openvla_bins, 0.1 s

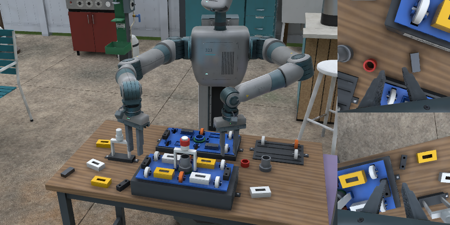R -133 150 1606, 3 90 44, -78 -25 57, 40. L 261 171 1749, 3 90 43, -98 11 -16, 44. Base. Camera 994, -4 -90 -44

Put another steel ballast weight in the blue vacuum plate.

126 129 128 128 128 128 80 127 128 128 128 128 128 87 135 113 128
